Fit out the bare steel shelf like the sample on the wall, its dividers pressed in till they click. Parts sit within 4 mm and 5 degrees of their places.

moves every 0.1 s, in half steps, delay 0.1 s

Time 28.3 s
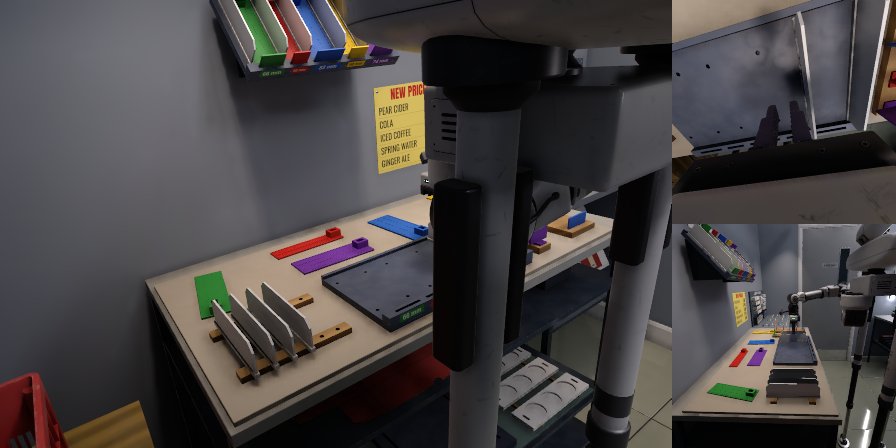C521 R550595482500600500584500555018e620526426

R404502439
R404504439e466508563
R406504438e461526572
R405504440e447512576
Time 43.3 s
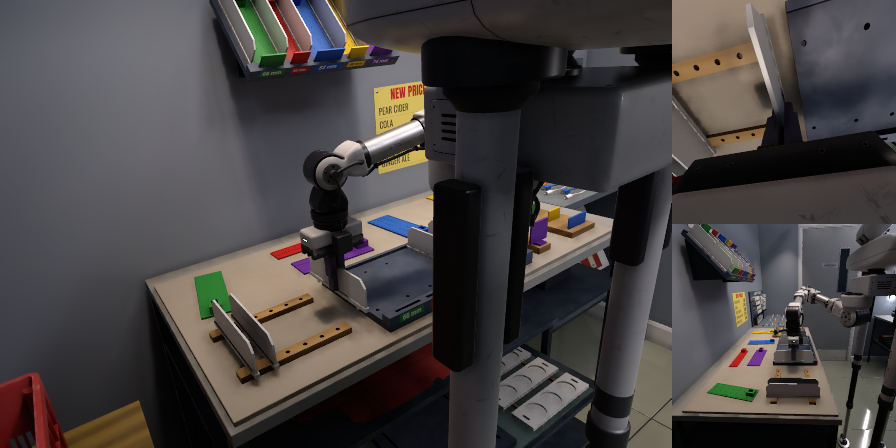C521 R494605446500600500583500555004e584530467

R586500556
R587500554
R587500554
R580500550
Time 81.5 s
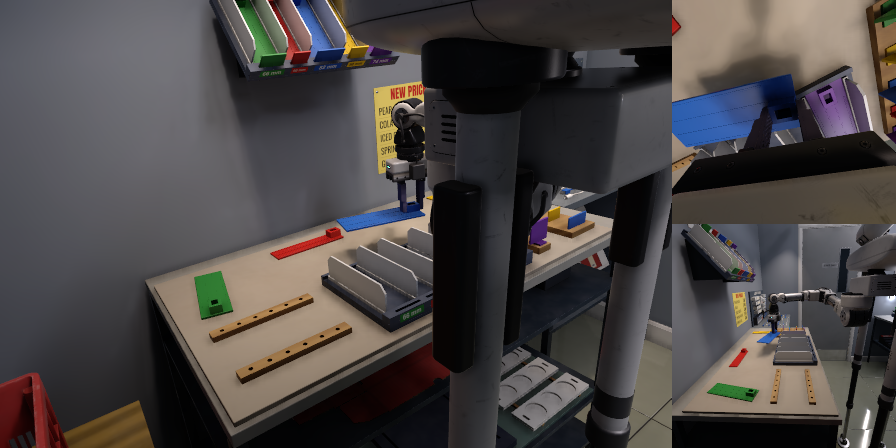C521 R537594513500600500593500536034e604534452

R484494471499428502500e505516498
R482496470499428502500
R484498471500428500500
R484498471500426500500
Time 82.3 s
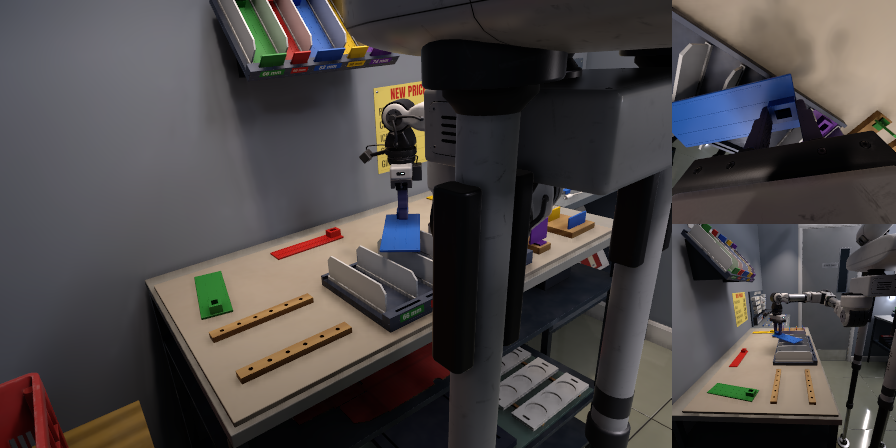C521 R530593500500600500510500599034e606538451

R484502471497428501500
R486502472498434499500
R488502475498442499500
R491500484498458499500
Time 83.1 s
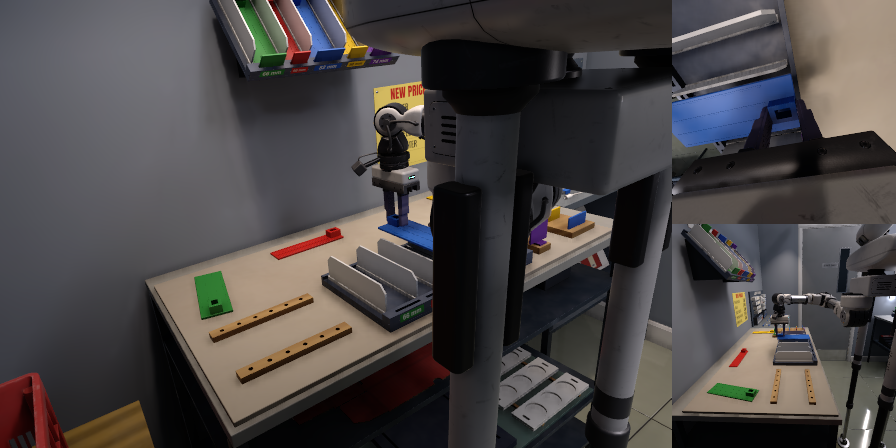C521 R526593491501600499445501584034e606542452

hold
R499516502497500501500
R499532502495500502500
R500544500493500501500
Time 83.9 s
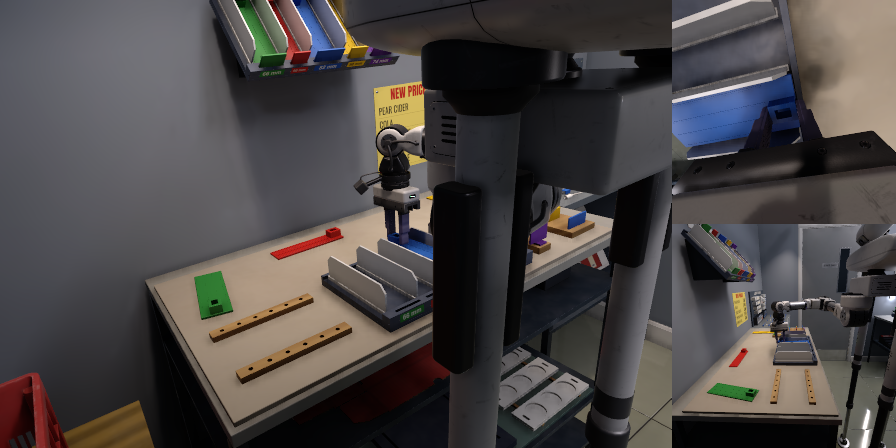C521 R525606491499600493445505583034e606548453

R502520501
R501510503
R500504504
R501504503505500498500
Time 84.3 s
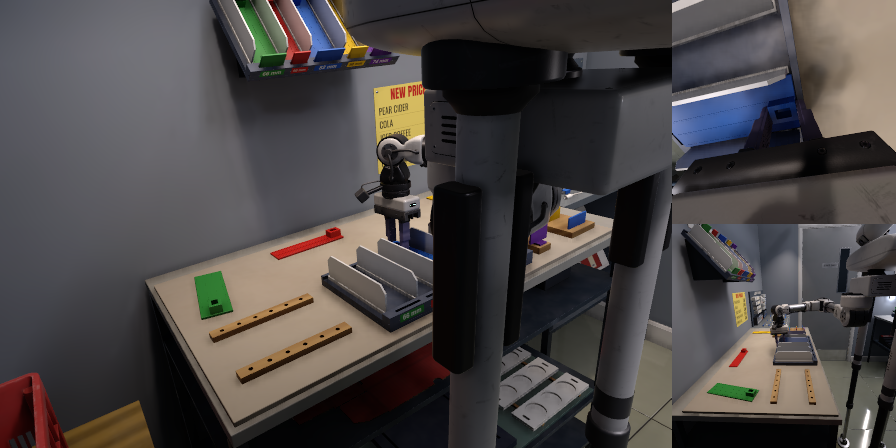C521 R526610492499600492445506583034e606551454

R499506502510500499500
R498506499510498499500
R498506499507500499500
R500506500504500500500
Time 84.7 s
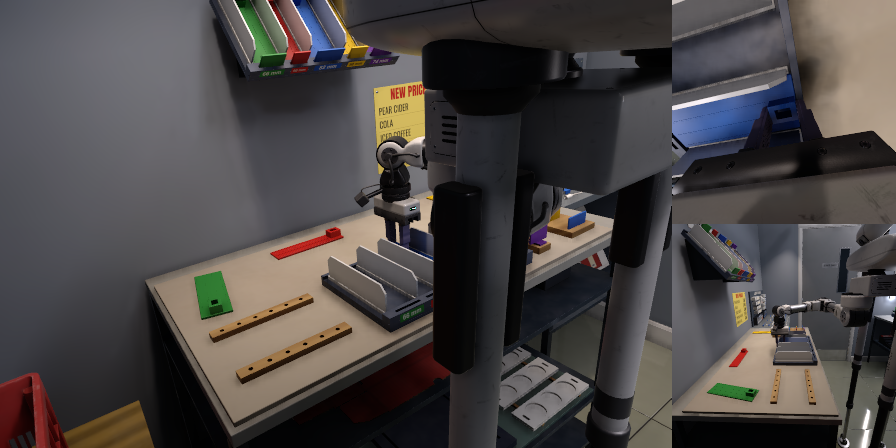C521 R526612492500600499445501584034e607551453

R500502500
hold
hold
R500500500500500500512
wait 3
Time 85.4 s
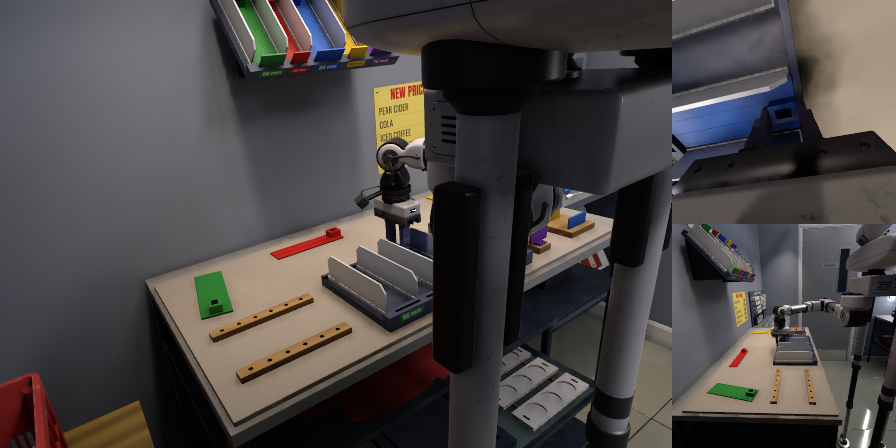C521 R526612492500600499445501584039e607551453

hold
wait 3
R500480500
R497460501500502500500
R490462510500510500500
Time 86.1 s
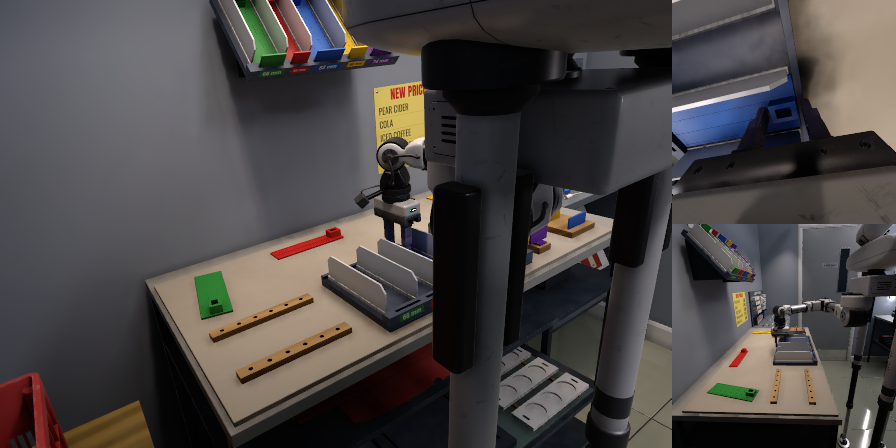C521 R526611492500600499445501584046e607550453

R480476524500522500509e481492519
R464488546500544500500e459498537
R446494566500564500500
R436500577500574500500
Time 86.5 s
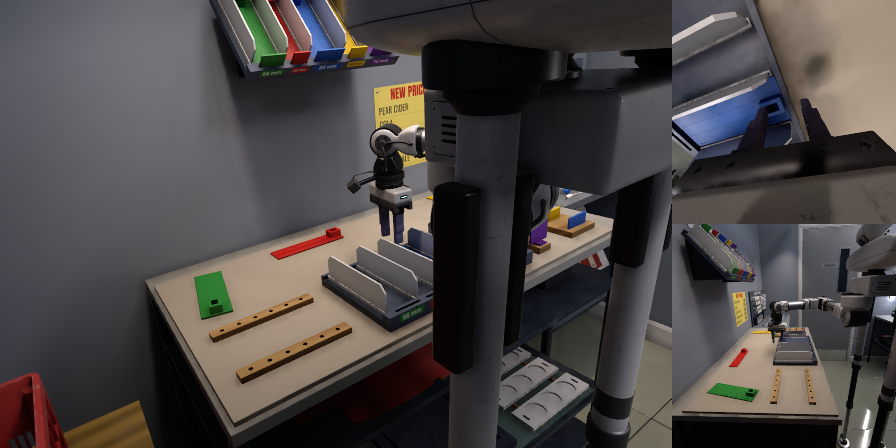C521 R521605497500600499461501592046e602547457

R433504582502578501500
R432506584502580501500
R432508584502580501500
R432510584502580501500
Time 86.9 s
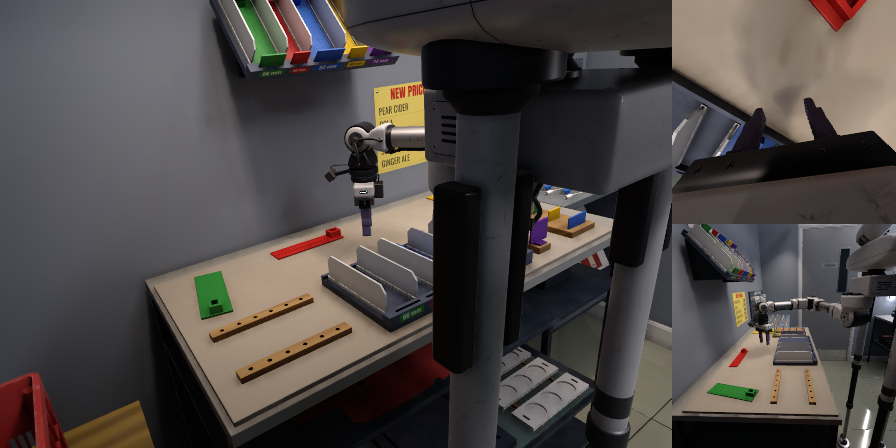C521 R506605516500600499524501597055e581547471

R435510583503578499500
R438510576501572498500
R446510566502562501500
R463510548502546501500
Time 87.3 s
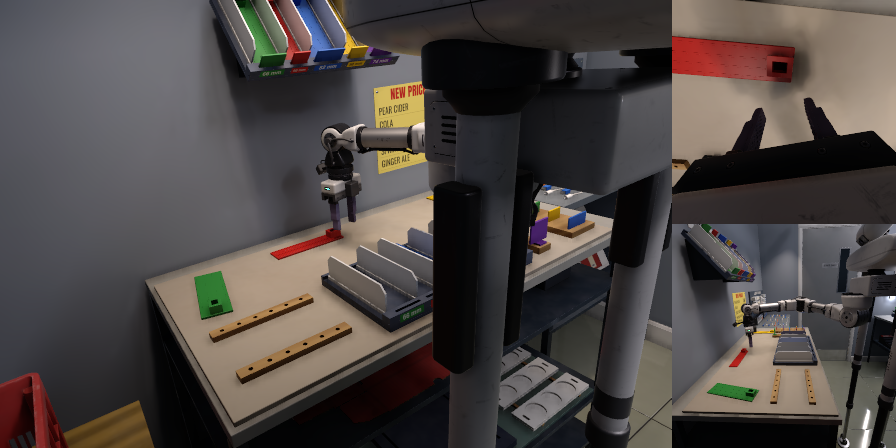C521 R493607531500600499568500574055e565547477

R478508532502528501500
R490504515502514501500
hold
R499500502
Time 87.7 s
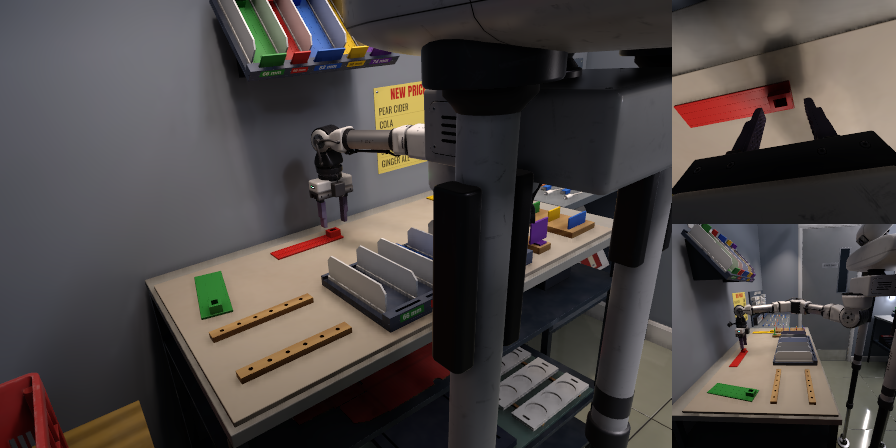C521 R488609538500600500583500555055e556548479

hold
R500500500
R501504498
R497520496
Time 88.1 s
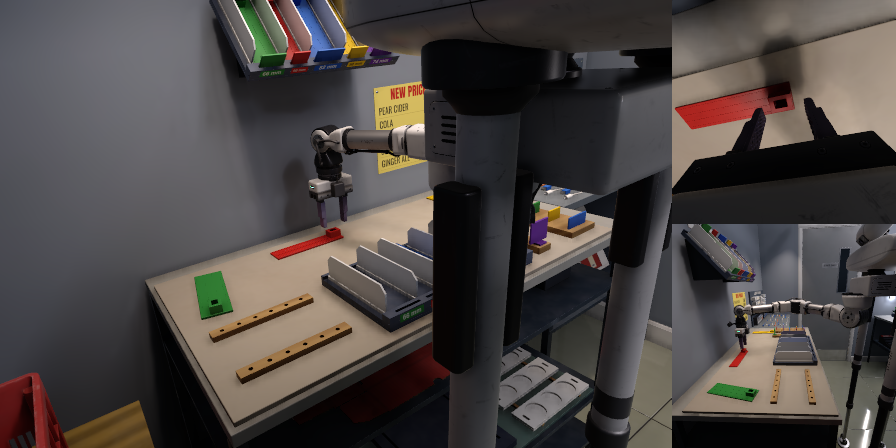C521 R488609539500600500583500555055e556548479

R491538495
R493542496
R496530498
R500516500
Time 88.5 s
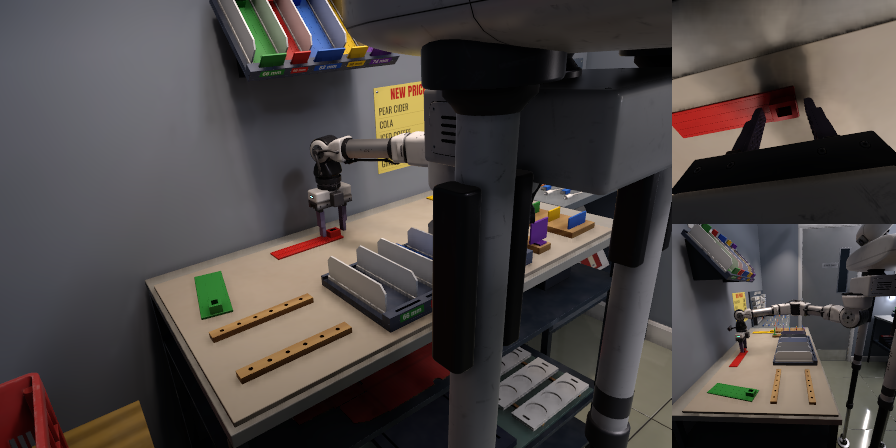C521 R486616538500600500583500555055e555551479

hold
hold
R500500500500500500460
R500500500500500500460
R500500500500500500460
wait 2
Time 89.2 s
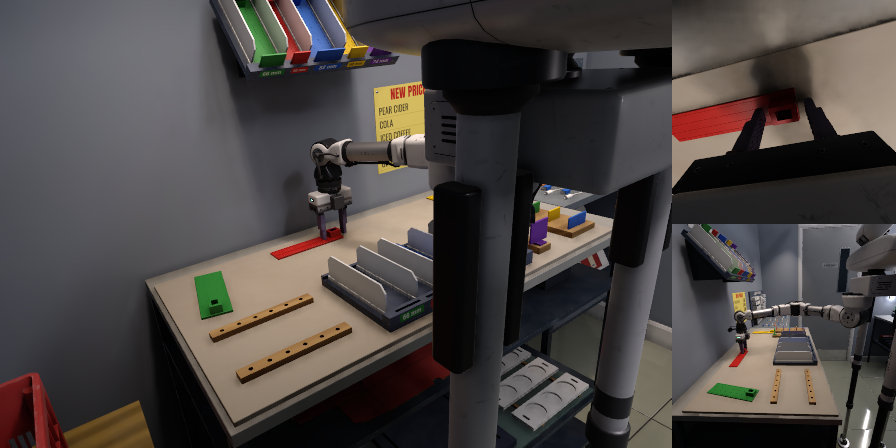C521 R486617538500600500583500555054e555552479

R500500500500500500461
hold
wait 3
R500474500
R502446496500498500500
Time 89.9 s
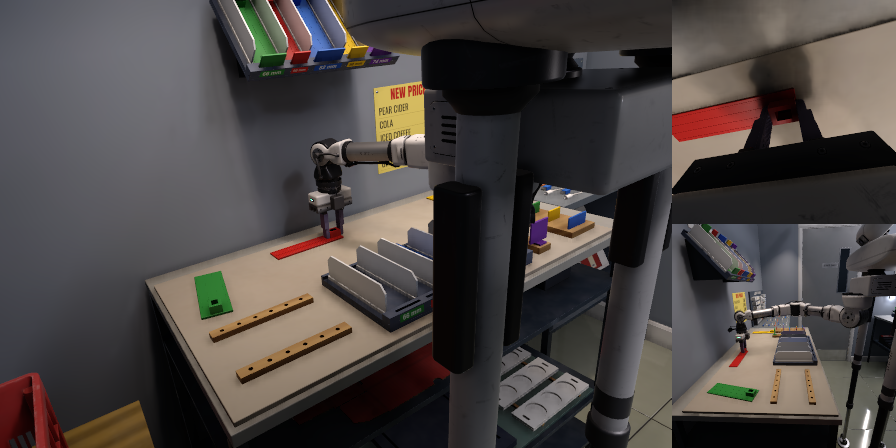C521 R486617538500600500583500555034e555552479

R506426485500490500500
R512422470500478500500e529466493
R523426444500456500500e552470487
R532438420500436500500
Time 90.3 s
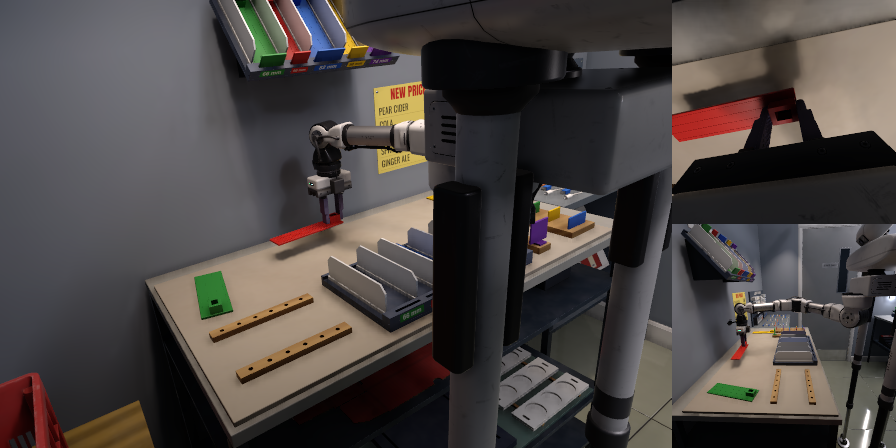C521 R488603535500600501579500562034e559546478

R540462406498426499500
R543484400498422499500
R541498399498420499500
R540500397498420499500
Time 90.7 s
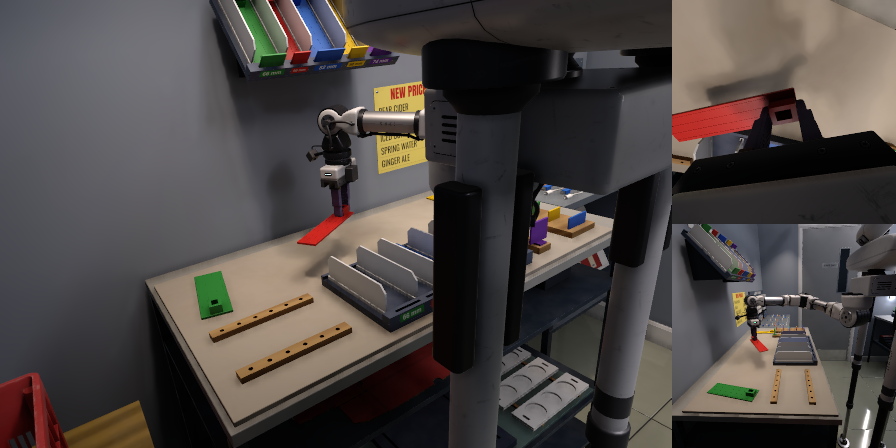C521 R495594516500600501537499593034e575541473

R542500398496420498500
R541500399496422498500
R536500408498428499500
R532500420498436499500
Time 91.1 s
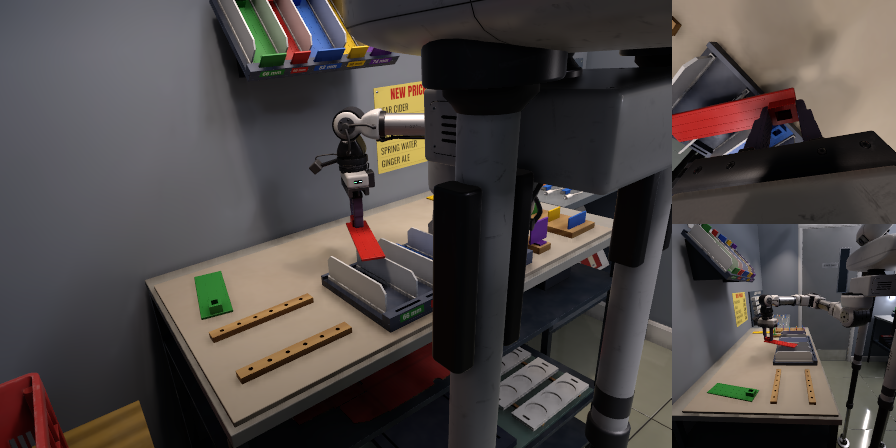C521 R504594494500600501479499598034e589542466

R524498443497454501500
R515498465497470501500
R507500483498486499500
R501500494
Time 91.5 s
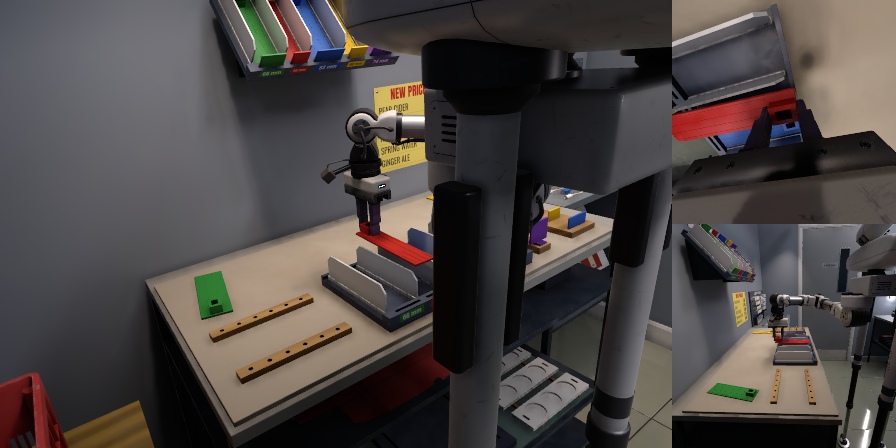C521 R509593482500600500446500584034e597544461

R500500500498500499500
hold
R500502500
R498514499497500501500
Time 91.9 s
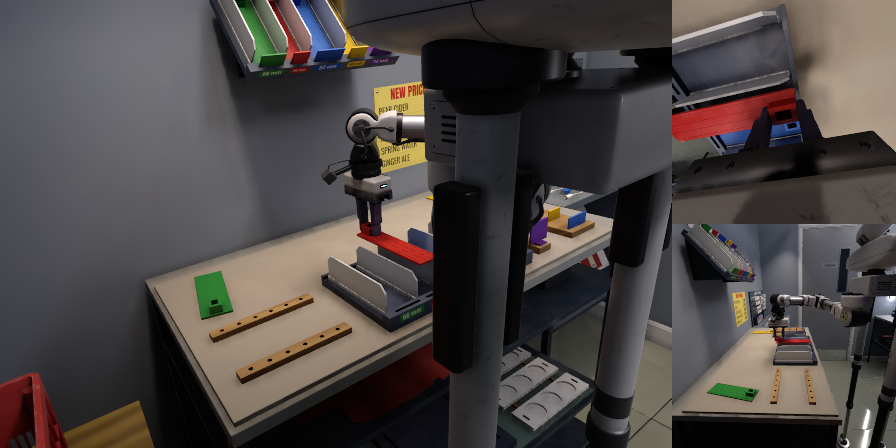C521 R509594481500600500445501583034e597544461

R498530499495500502500
R500544500492500502500e501538503
R500550500491500504500
R498550499491500504500
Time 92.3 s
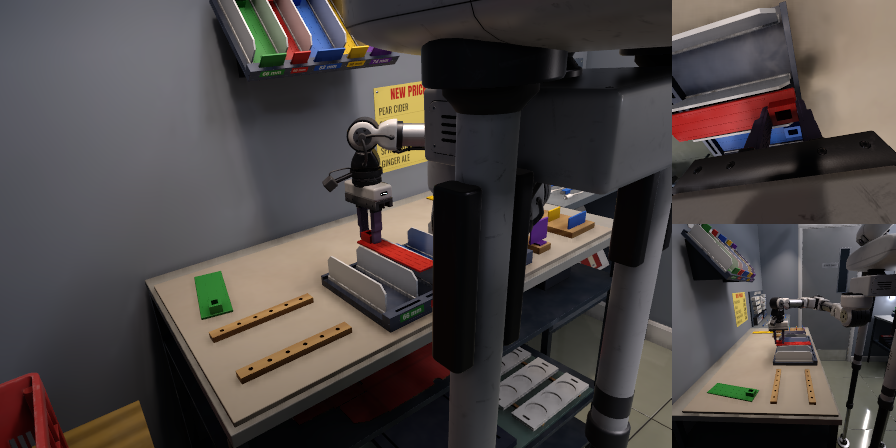C521 R509599481499600496445503583034e597548461

R500544500491500504500
R500532500
R502520501
R502512501
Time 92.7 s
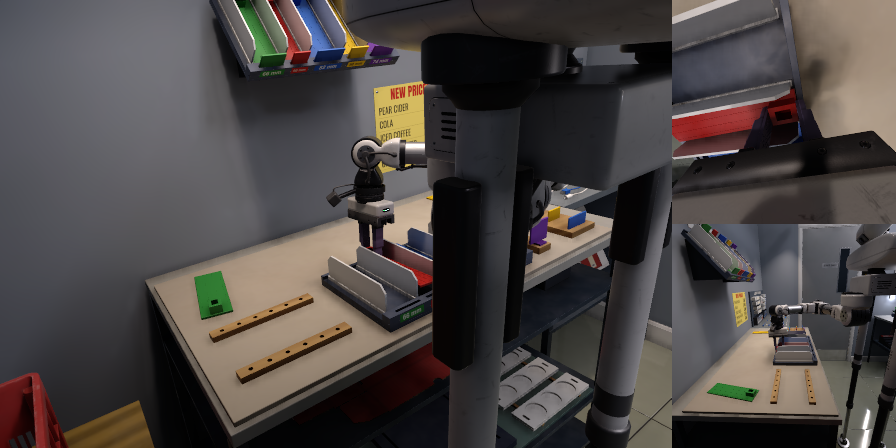C521 R509609481496599490444506583034e598555461

R500506504
R500504504506500497500
R499504502513500493500
R498506499515500494500
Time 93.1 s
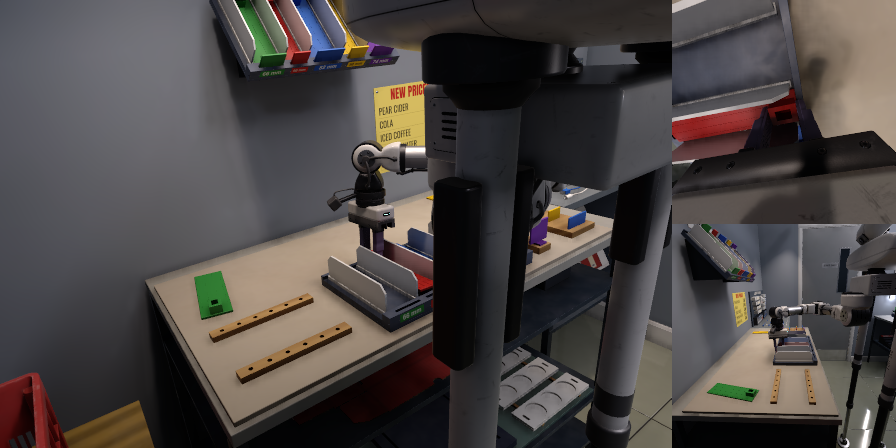C521 R509611481498600493445505583034e597555461

R498508499511500497500
R498504499507498499500
R498500499
R498500499500500500500
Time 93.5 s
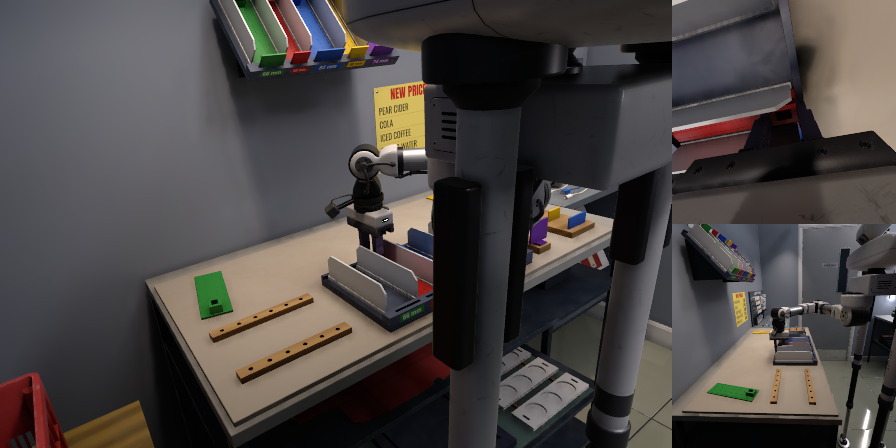C521 R509612481501600500445500583034e597554461

hold
hold
R498500499500500500512
hold
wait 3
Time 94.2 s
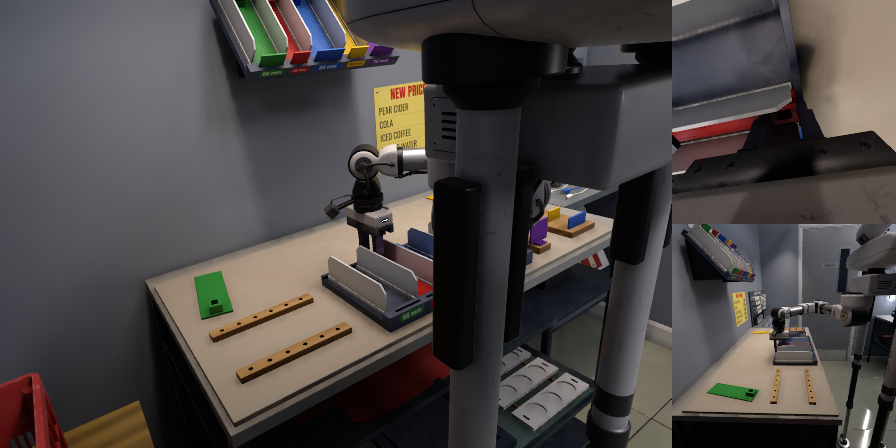C521 R509612481501600500445500583043e597554461

hold
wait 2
R500474500
R500446500
R501432498
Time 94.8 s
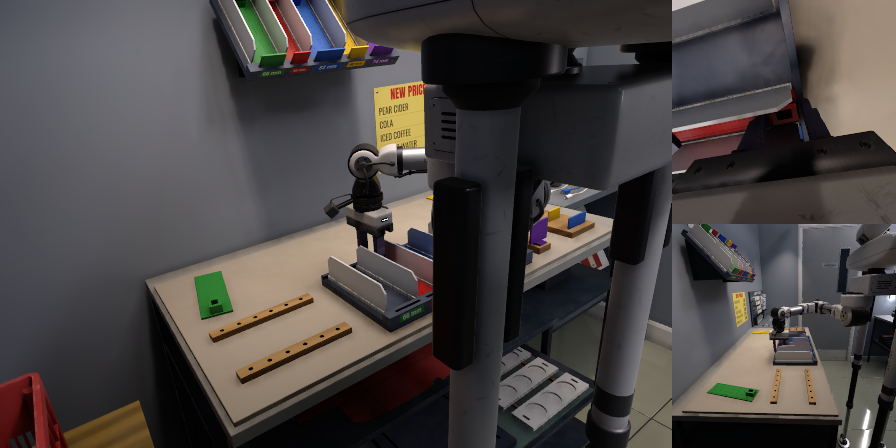C521 R509610481501600500445500583046e597553461

R498434499
R487450495
R469468490500502500509
R441484479500504500500
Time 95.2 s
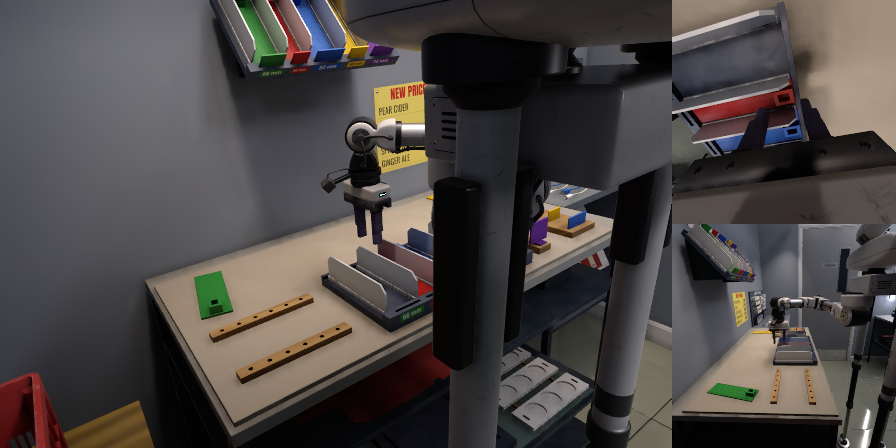C521 R508597480501600501445500583046e596546462

R415494472500506500500
R400504466500506500500
R396510464499508502500
R395514463499508502500e397504540
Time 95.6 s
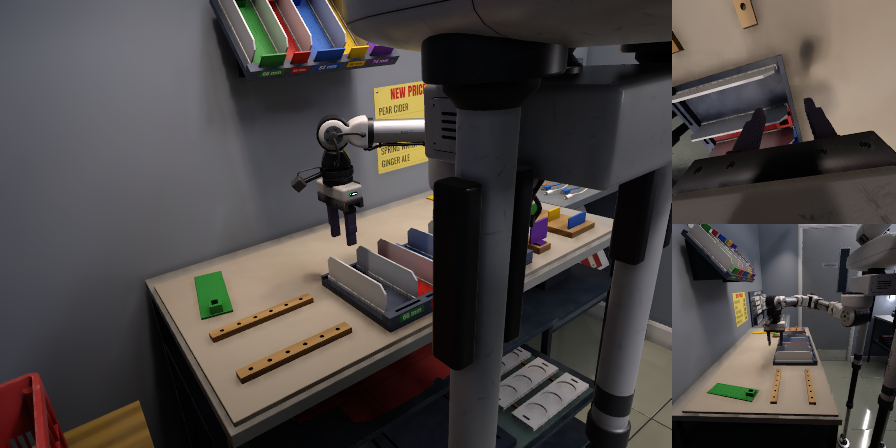C521 R489595474501600500449500586055e576542473

R395516463500508500500e395506534
R395518463500508500500
R396518466501506503500
R396522466501506503500
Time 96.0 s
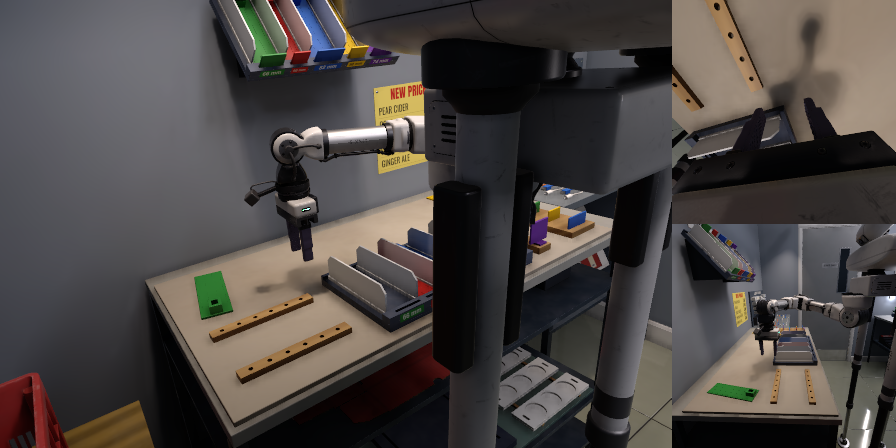C521 R469598467501600500453500589055e558543478

R395524463499508502500
R395524463499508502500
R396522464500508500500
R405520469502506501500
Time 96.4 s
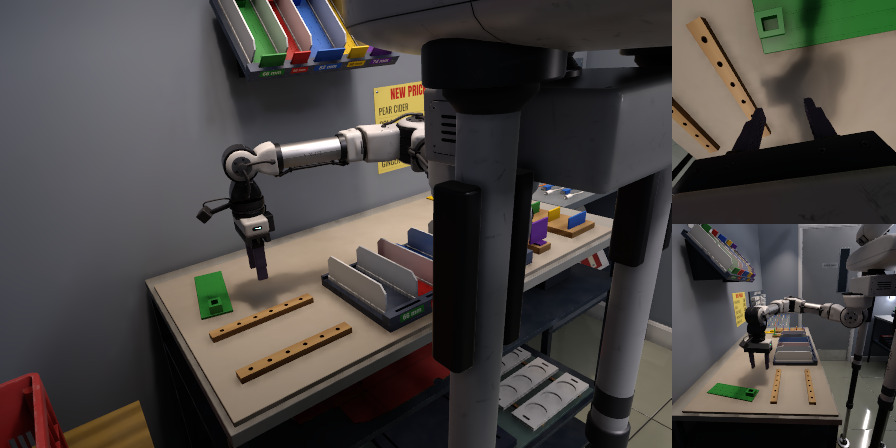C521 R446603459500600500458500591055e534544479

R418520471501504503500
R441518479499504502500
R463514489
R484506496
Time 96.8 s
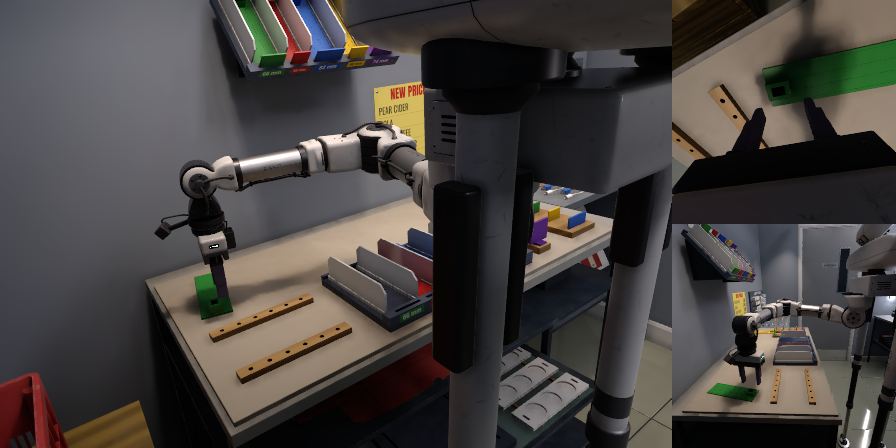C521 R428608453501600500462500592055e516546476

R496502500
R500500500
hold
R501502498
R501520494499502502500
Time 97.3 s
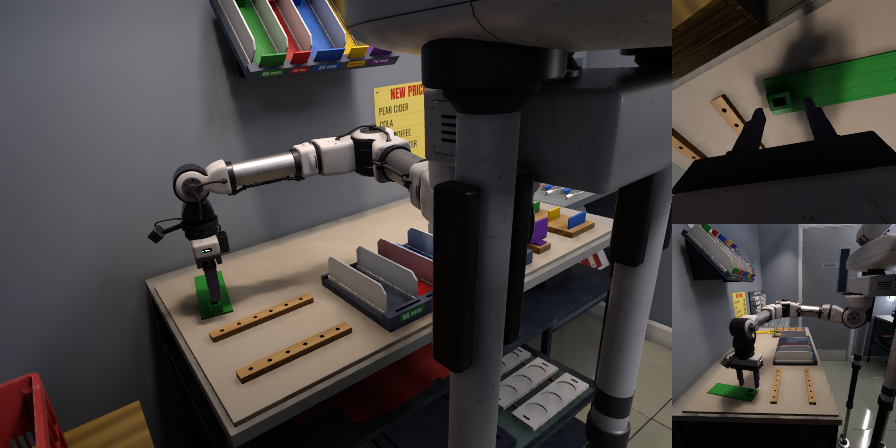C521 R426609453500600500462500593055e514547475

R499538490
R499540493499502502500e497528501
R499530497
R500516500
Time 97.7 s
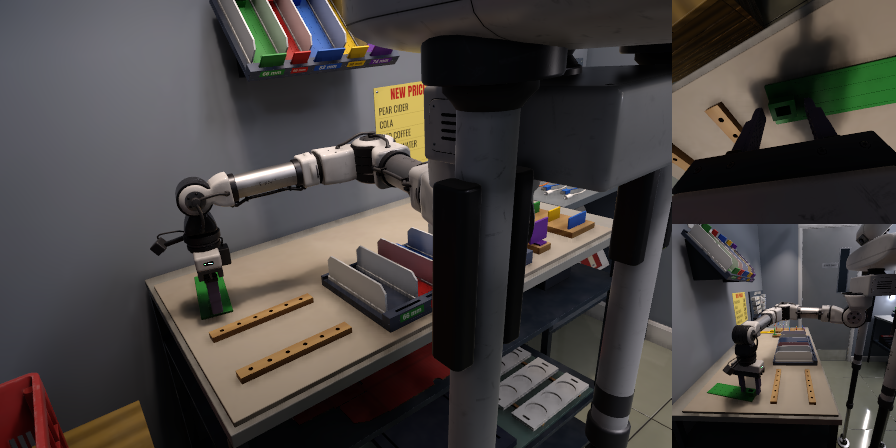C521 R426616451499600499464500593055e514550475

hold
hold
R500498500500500500460
R500498500500500500460
R500500500500500500460
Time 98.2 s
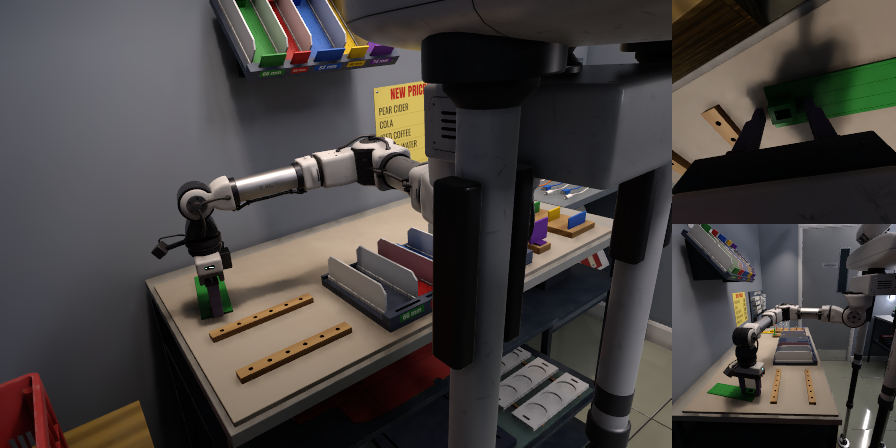C521 R426617451499600499464500593055e514552475

R500500500500500500460
R500500500500500500464
hold
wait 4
R500490500
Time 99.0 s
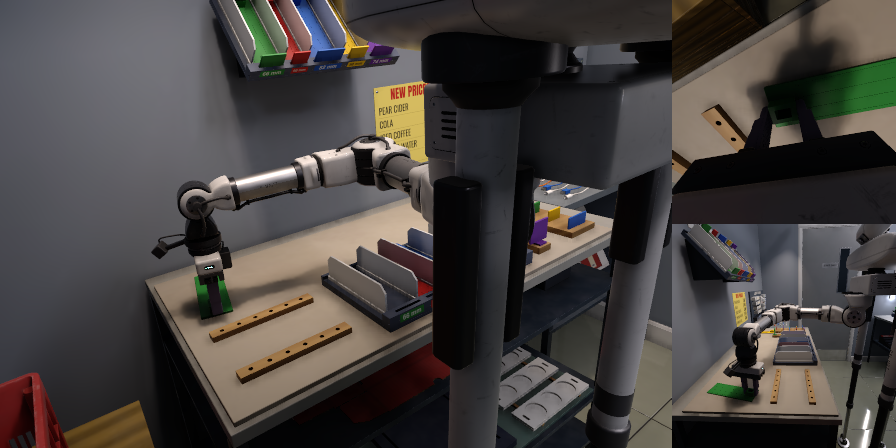C521 R426617451499600499464500593034e514552475

R503478499500502500500
R510468503502510501500
R519464506503522499500
R535462510501542498500
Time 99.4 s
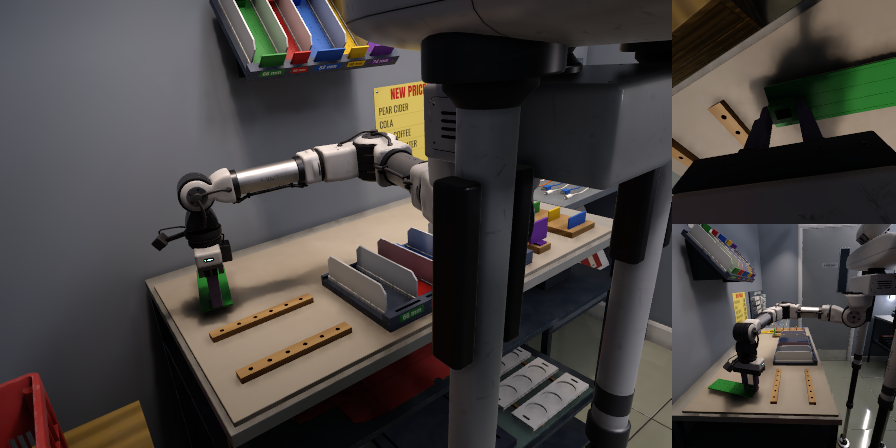C521 R428611452499600500471499596034e516548476

R550462513500560500500
R559460516500570500500
R564460516498574499500
R563462518500576500500
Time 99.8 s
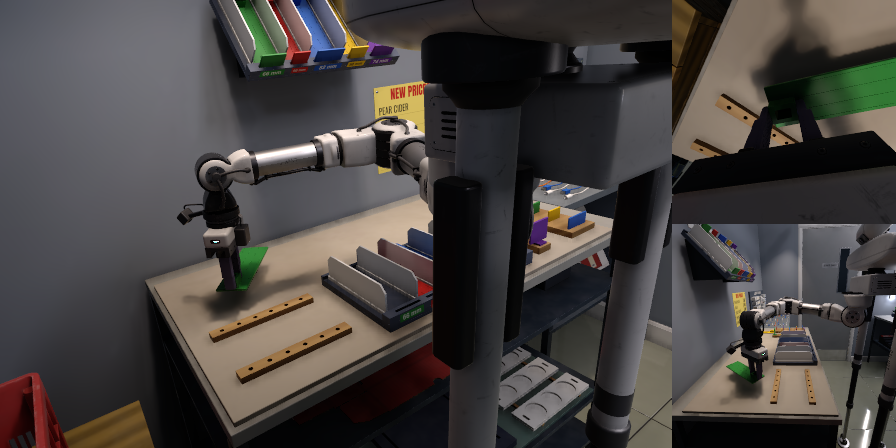C521 R438603455499600501514500599034e524544478

R563464518500576500500
R563466518500576500500
R563470518498576499500
R564478516498576499500
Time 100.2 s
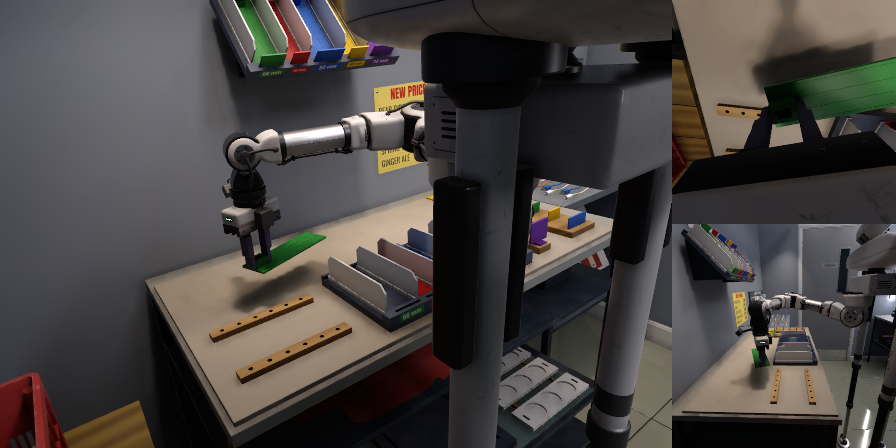C521 R452596458499600501565500576034e539538479

R564484516501574498500
R563490518501574498500e560486489
R563494518500576500500
R563498518500576500500
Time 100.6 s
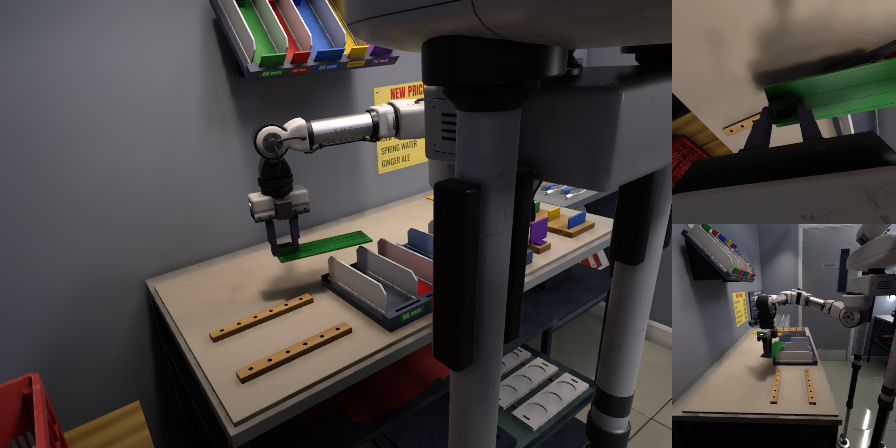C521 R466593462499600501596500529034e553533477

R564498516498576499500
R564500516498576499500
R563500518501576498500
R563502518501576498500
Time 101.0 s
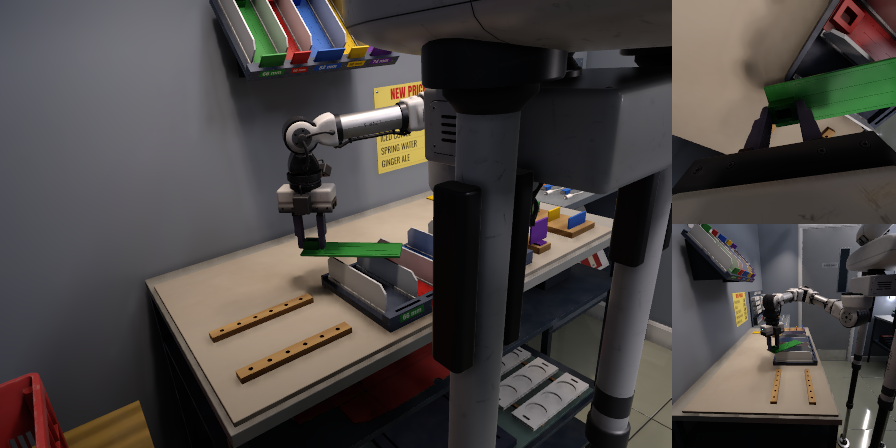C521 R480593466499600501596501472034e568530473

R561502517498574499500
R558502515498568499500e554492472
R550502513500558500500
R534502509500542500500
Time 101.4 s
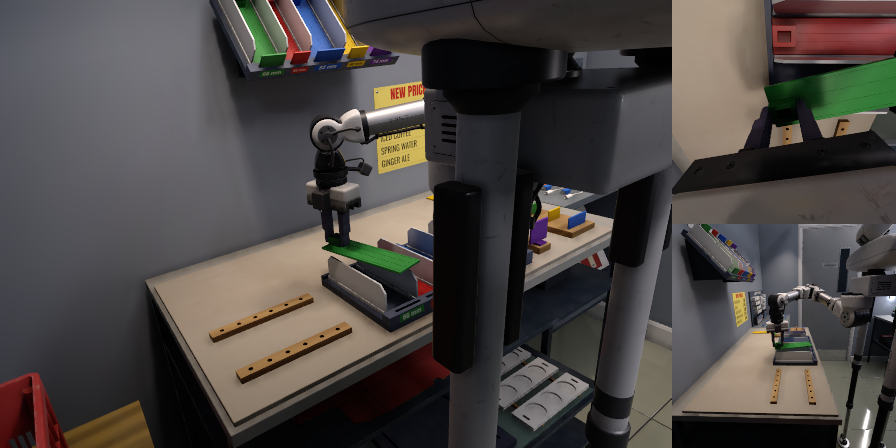C521 R494593470500600501565501424034e584526465

R522500505499526497500
R511500501499514497500
R504500502
hold
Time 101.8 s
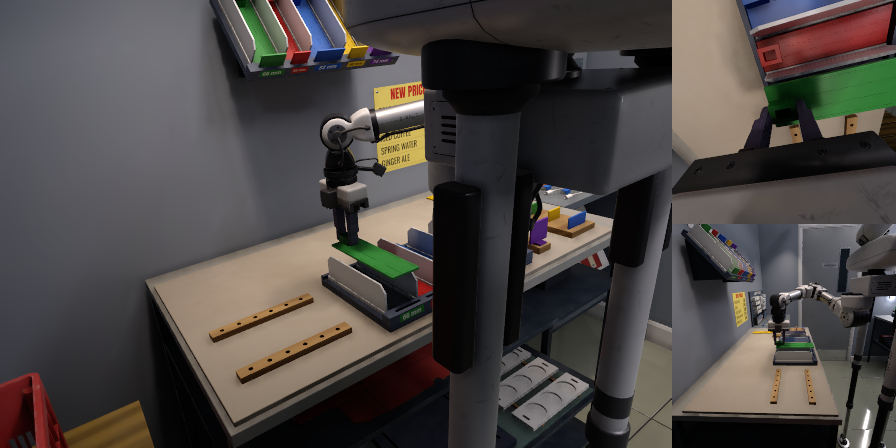C521 R497593470501600501555500416034e586525464

hold
R492516502497498501500
R488532505495498502500
R491546504490500501500
R496550500490500501500
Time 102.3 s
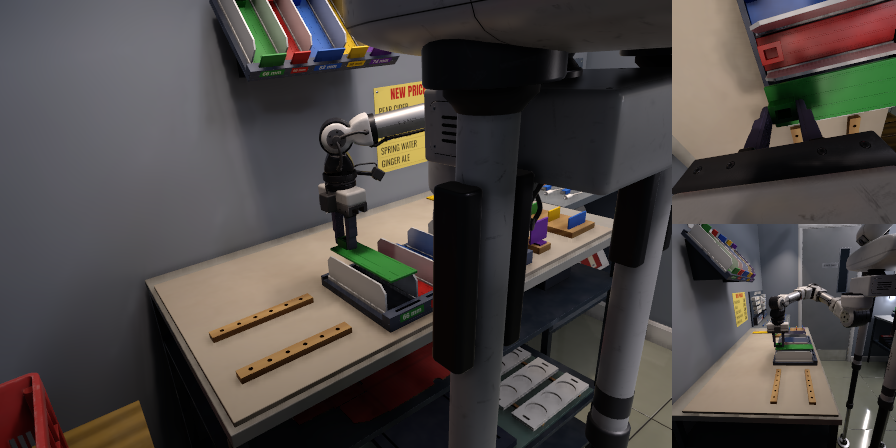C521 R495597471500600499556499417034e585527465

R498548499492500502500
R500542500494500503500
R500532500
R500522500
